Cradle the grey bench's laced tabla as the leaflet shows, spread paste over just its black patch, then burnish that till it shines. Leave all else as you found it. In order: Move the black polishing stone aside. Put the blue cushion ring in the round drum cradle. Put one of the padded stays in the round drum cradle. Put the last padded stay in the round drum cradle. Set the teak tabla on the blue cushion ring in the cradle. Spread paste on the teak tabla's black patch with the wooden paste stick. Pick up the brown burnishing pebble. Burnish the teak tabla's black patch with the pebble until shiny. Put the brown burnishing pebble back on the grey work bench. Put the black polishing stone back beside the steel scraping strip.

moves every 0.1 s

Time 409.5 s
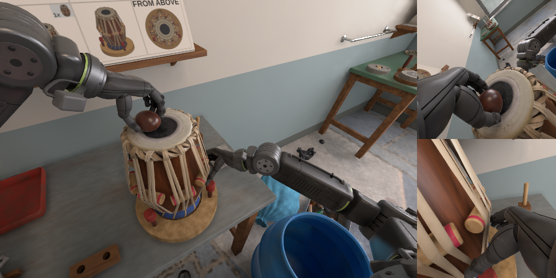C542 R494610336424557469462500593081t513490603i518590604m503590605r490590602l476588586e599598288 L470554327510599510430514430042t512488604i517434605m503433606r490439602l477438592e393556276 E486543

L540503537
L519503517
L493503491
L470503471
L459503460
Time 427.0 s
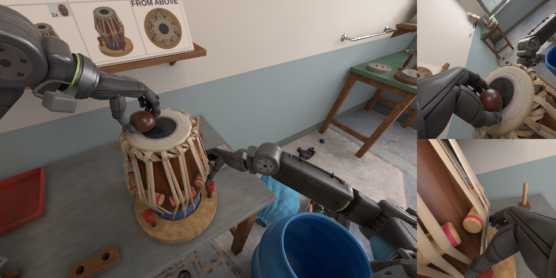C542 R494610336424557469462500593081t513490603i518590604m503590605r490590602l476588586e598598288 L464554323510599510430514430042t514488604i518434605m503433605r490439602l477438592e391556274 E486543

L505502505
L532502531
L547503546
L538503535
L512503509
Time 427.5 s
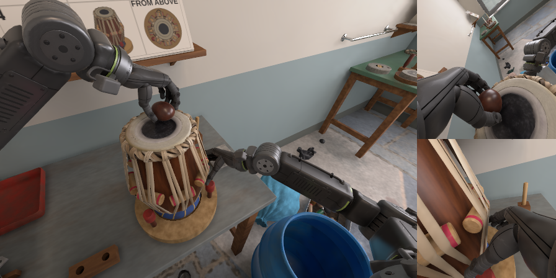C542 R493610336424557469462500593081t513490603i518590604m503590605r490590602l476588586e598598287 L475554334509599508430512430042t513488604i518434605m503433605r490439602l477438592e399554282 E486543

L484502482
L463502464
L461502462
L471502472
L495502495
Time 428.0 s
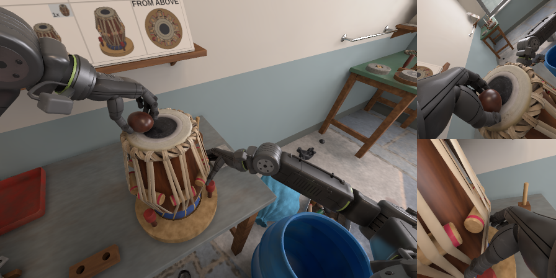C542 R494610336424557469462500593081t513490603i518590604m503590605r490590602l476588586e599598288 L464554323510599510430514430042t513488604i518434605m503433605r490438602l477438592e390556273 E486543

L521502520
L537503536
L543503541
L526503524
L495502494
